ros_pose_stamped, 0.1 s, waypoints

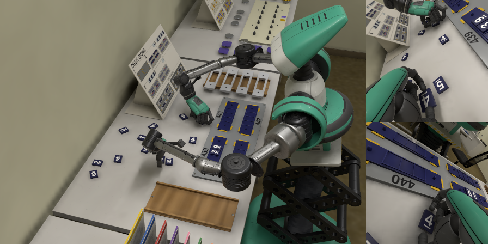R 488 -71 778, 0 0 -100, -93 37 0, 30, tips 16 16 107, 16 78 108, 6 43 74, -10 40 66, -22 39 59. L 565 266 822, 0 0 -100, -21 98 0, 20, tips 17 -22 107, 18 -70 108, 6 -45 63, -10 -43 56, -22 -42 51. Base. Camera 118 1476 2023, 22 -76 -62, -96 -28 0
right_pose: {position: {x: 0.4884, y: -0.0712, z: 0.7779}, orientation: {x: -0.561, y: 0.828, z: 0.000, w: 0.002}}
right_gripper: {position: 0.0298}
right_thumb: {thumb_x: 0.0162, thumb_y: 0.0157, thumb_z: 0.1073}
right_index: {index_x: 0.0160, index_y: 0.0777, index_z: 0.1079}
right_middle: {middle_x: 0.0062, middle_y: 0.0432, middle_z: 0.0737}
right_ring: {ring_x: -0.0098, ring_y: 0.0402, ring_z: 0.0659}
right_little: {little_x: -0.0216, little_y: 0.0393, little_z: 0.0594}
left_pose: {position: {x: 0.5648, y: 0.2658, z: 0.8216}, orientation: {x: -0.104, y: 0.995, z: -0.001, w: 0.002}}
left_gripper: {position: 0.0203}
left_thumb: {thumb_x: 0.0171, thumb_y: -0.0222, thumb_z: 0.1067}
left_index: {index_x: 0.0177, index_y: -0.0703, index_z: 0.1082}
left_middle: {middle_x: 0.0063, middle_y: -0.0447, middle_z: 0.0630}
left_ring: {ring_x: -0.0101, ring_y: -0.0427, ring_z: 0.0560}
left_little: {little_x: -0.0217, little_y: -0.0423, little_z: 0.0506}
base: {forward: 0.0000, left: 0.0000, turn_left: 0.000}

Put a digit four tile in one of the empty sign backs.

right_pose: {position: {x: 0.4883, y: -0.0711, z: 0.7780}, orientation: {x: -0.561, y: 0.828, z: 0.000, w: 0.002}}
right_gripper: {position: 0.0239}
right_thumb: {thumb_x: 0.0162, thumb_y: 0.0197, thumb_z: 0.1063}
right_index: {index_x: 0.0160, index_y: 0.0737, index_z: 0.1079}
right_middle: {middle_x: 0.0062, middle_y: 0.0435, middle_z: 0.0735}
right_ring: {ring_x: -0.0098, ring_y: 0.0405, ring_z: 0.0645}
right_little: {little_x: -0.0211, little_y: 0.0394, little_z: 0.0595}
left_pose: {position: {x: 0.5648, y: 0.2667, z: 0.8215}, orientation: {x: -0.109, y: 0.994, z: -0.002, w: 0.002}}
left_gripper: {position: 0.0055}
left_thumb: {thumb_x: 0.0173, thumb_y: -0.0297, thumb_z: 0.1042}
left_index: {index_x: 0.0187, index_y: -0.0621, index_z: 0.1054}
left_middle: {middle_x: 0.0063, middle_y: -0.0447, middle_z: 0.0629}
left_ring: {ring_x: -0.0103, ring_y: -0.0430, ring_z: 0.0559}
left_little: {little_x: -0.0212, little_y: -0.0418, little_z: 0.0513}
base: {forward: 0.0002, left: 0.0003, turn_left: 0.000}
